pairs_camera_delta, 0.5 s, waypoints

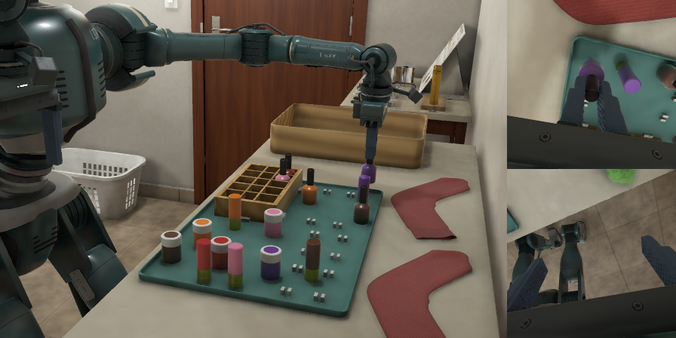R -293 -1 737, -2 94 33, -46 29 -84, 110. L 263 -38 1330, -2 94 34, -30 32 -90, 15. Base. Camera 520, 2 -94 -33

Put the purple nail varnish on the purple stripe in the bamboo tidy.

R: position x=+0 y=+0 z=+0 | L: position x=-101 y=-46 z=-35 rotation rx=+0.0 ry=+0.0 rz=+0.1 grip=-6
